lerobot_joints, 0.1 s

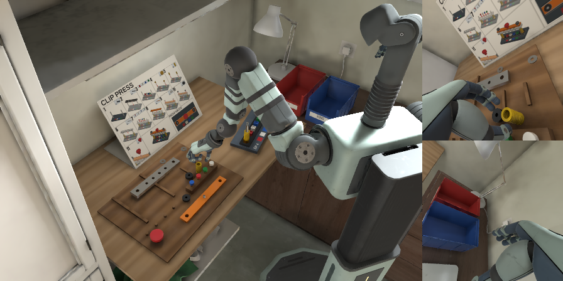R joints 171 67 44 117 79 -12 -45, 427 -349 318, 0 0 -100, 100 0 0, 81, tips 13 -10 103, 18 89 104, 3 90 105, -11 90 102. L joints 141 21 -9 133 37 20 52, 365 422 77, 1 -1 -100, -35 -94 1, 32, tips 13 -17 104, 20 -61 105, 5 -62 105, -9 -34 56. Torso joints 755. Base. Camera -575 667 1091, 69 -21 -69, -30 -95 0
{"right_j1.pos": 170.9, "right_j2.pos": 67.3, "right_j3.pos": 44.0, "right_j4.pos": 117.4, "right_j5.pos": 78.9, "right_j6.pos": -11.7, "right_j7.pos": -45.3, "right_grip.pos": 100, "right_thumb_x.pos": 12.6, "right_thumb_y.pos": -10.4, "right_thumb_z.pos": 103.3, "right_index_x.pos": 17.7, "right_index_y.pos": 89.0, "right_index_z.pos": 104.3, "right_middle_x.pos": 3.3, "right_middle_y.pos": 89.6, "right_middle_z.pos": 105.3, "right_ring_x.pos": -10.5, "right_ring_y.pos": 89.9, "right_ring_z.pos": 102.2, "left_j1.pos": 141.2, "left_j2.pos": 20.5, "left_j3.pos": -9.5, "left_j4.pos": 132.6, "left_j5.pos": 37.2, "left_j6.pos": 19.6, "left_j7.pos": 51.8, "left_grip.pos": 40, "left_thumb_x.pos": 12.8, "left_thumb_y.pos": -16.6, "left_thumb_z.pos": 104.0, "left_index_x.pos": 20.3, "left_index_y.pos": -61.4, "left_index_z.pos": 105.1, "left_middle_x.pos": 5.1, "left_middle_y.pos": -61.5, "left_middle_z.pos": 105.3, "left_ring_x.pos": -8.7, "left_ring_y.pos": -34.2, "left_ring_z.pos": 55.8, "t1.pos": 755.3, "forward.pos": 0.0, "left.pos": 0.0, "turn_left.pos": 0.0}

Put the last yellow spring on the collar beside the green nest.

{"right_j1.pos": 171.0, "right_j2.pos": 67.4, "right_j3.pos": 44.0, "right_j4.pos": 117.5, "right_j5.pos": 79.0, "right_j6.pos": -11.7, "right_j7.pos": -45.3, "right_grip.pos": 100, "right_thumb_x.pos": 12.5, "right_thumb_y.pos": -10.3, "right_thumb_z.pos": 103.3, "right_index_x.pos": 17.8, "right_index_y.pos": 89.0, "right_index_z.pos": 104.3, "right_middle_x.pos": 3.3, "right_middle_y.pos": 89.6, "right_middle_z.pos": 105.3, "right_ring_x.pos": -10.6, "right_ring_y.pos": 89.9, "right_ring_z.pos": 102.2, "left_j1.pos": 138.7, "left_j2.pos": 20.8, "left_j3.pos": -9.1, "left_j4.pos": 131.9, "left_j5.pos": 37.2, "left_j6.pos": 21.2, "left_j7.pos": 52.9, "left_grip.pos": 40, "left_thumb_x.pos": 13.0, "left_thumb_y.pos": -16.5, "left_thumb_z.pos": 103.9, "left_index_x.pos": 20.2, "left_index_y.pos": -60.6, "left_index_z.pos": 105.1, "left_middle_x.pos": 5.1, "left_middle_y.pos": -61.8, "left_middle_z.pos": 104.6, "left_ring_x.pos": -8.7, "left_ring_y.pos": -34.2, "left_ring_z.pos": 55.0, "t1.pos": 755.3, "forward.pos": 0.1, "left.pos": 0.0, "turn_left.pos": 0.0}
